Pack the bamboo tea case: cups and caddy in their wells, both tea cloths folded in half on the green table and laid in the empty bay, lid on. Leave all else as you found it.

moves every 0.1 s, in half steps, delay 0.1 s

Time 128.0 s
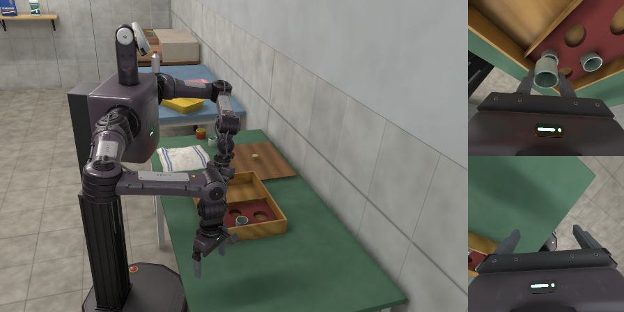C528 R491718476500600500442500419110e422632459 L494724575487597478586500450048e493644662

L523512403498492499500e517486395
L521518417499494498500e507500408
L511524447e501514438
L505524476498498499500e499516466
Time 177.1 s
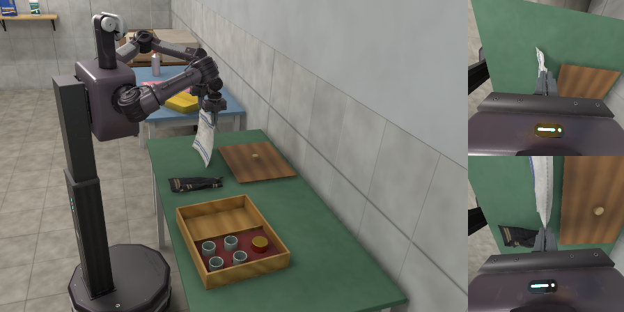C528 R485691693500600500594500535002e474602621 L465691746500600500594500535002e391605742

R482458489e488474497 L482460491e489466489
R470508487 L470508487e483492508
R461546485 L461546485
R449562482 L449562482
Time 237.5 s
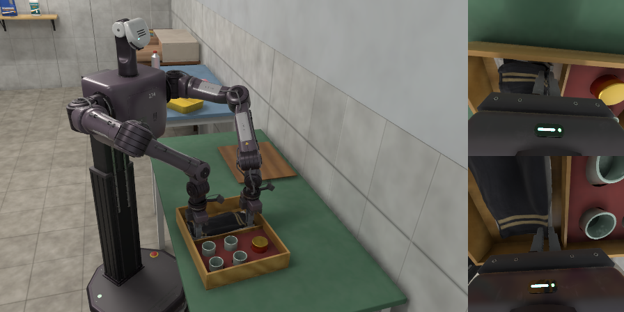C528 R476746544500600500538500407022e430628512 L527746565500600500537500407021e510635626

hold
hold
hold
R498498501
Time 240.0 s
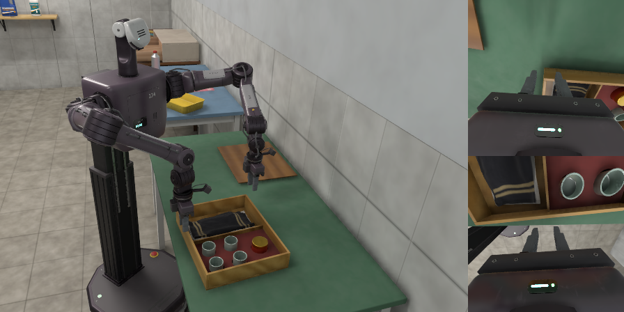C528 R462726529500600500536500407031e406615497 L531729612500600499537499407037e511625679

R451486447e435510471 L510500621e458522598
R451488447500502500504e432516475 L509500623500500500503
R451488447e431516479 L509498623
R451488447e432516483 L510498621502500501504
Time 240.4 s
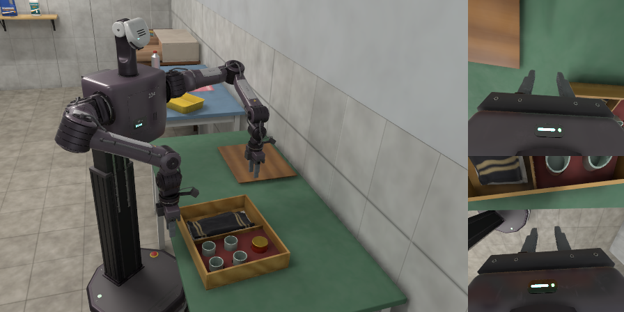C528 R453723519500600500536500407035e394617492 L534729636500600499537499407044e503629697

R451488447 L510498621
R451490445499502502505 L509500623501500498503
R451488447 L510500621501500498500
R452486449 L510500621502500501503
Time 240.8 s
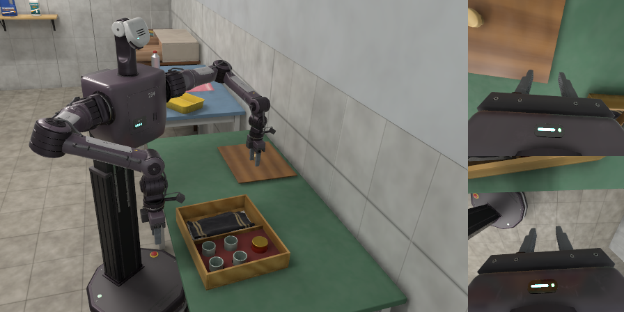C528 R443721507500600500535500406040e378619490 L536729663500600499537499407051e488634714

R452488449 L510500621
R456490450500500500503 L508502619500500500503
R461492456500502500500 L508508610
R467492464 L507516600
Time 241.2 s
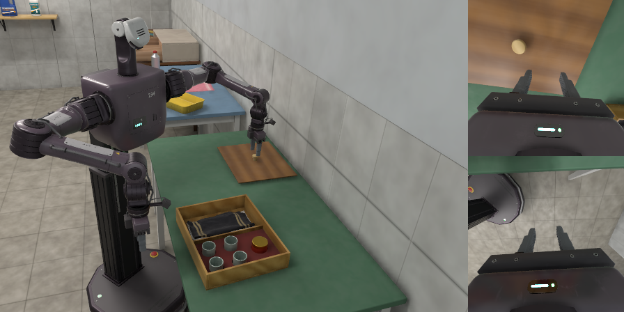C528 R432718494500600500534500406043e362621490 L539730693500600499537499407057e474638722

R472494473 L507524571502500499500
R481496480 L504526538
R489498489 L500516515
hold
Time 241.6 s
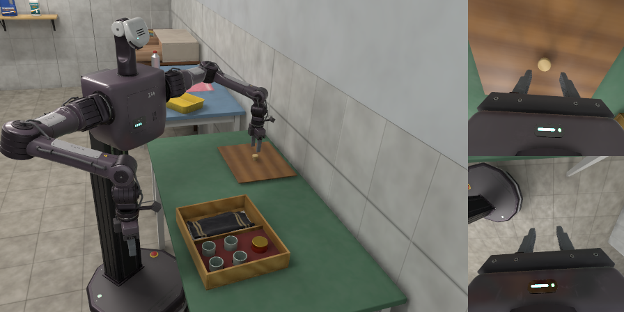C528 R427717489500600500534500406043e358623491 L540735706500600500537500407057e474638722

hold
hold
hold
hold
R499500498
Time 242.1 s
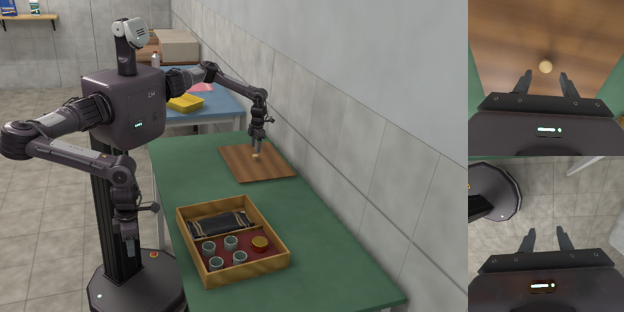C528 R427717489500600500534500406043e358622491 L540735706500600500537500407057e474638723

L499498498
hold
R498498499
hold
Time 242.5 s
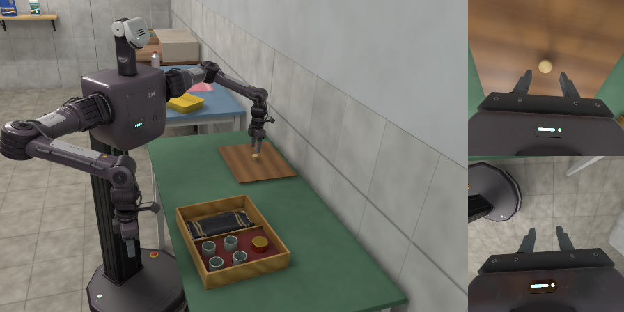C528 R427717489500600500534500406043e358622491 L540735706500600500537500407057e474638722

hold
L498516501
L499536504
L501546504
R498500499 L499550502
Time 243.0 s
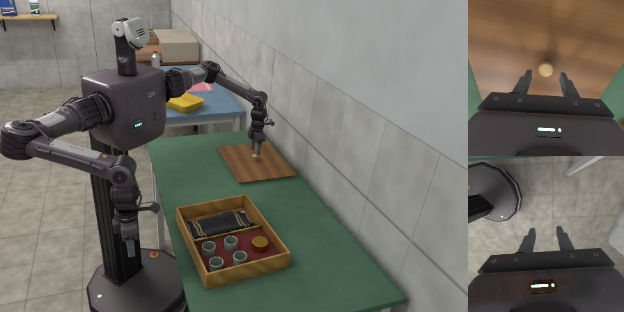C528 R427717489500600500534500406043e358622491 L540742707500600500537500407057e477637721

L498542499
L498528499499500498460
L498514499499500498460
L496504501500500500460
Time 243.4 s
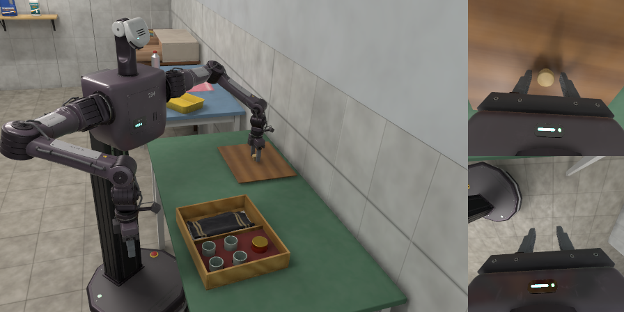C528 R427717489500600500534500406043e358622491 L541749707500600500537499407057e480637719

hold
L498498499
L498498499500500500460
L498498499500500500467
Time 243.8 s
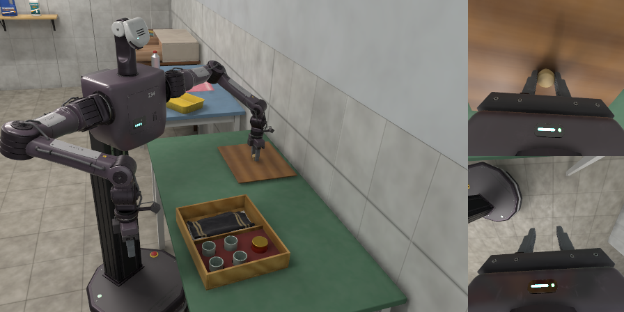C528 R427717488500600500534500406043e358622491 L540750707500600500537500407033e481637719

hold
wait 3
L498478499
L496452499
L496426493
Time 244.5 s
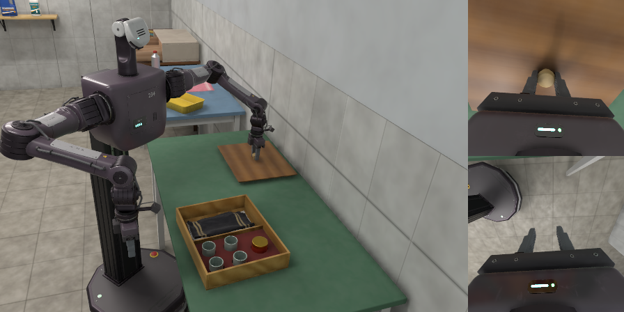C528 R427717489500600500534500406043e358622491 L541745707500600500537500407032e478637720

L493408481
L488410455
L482430431e497490503
L479458411e512486495
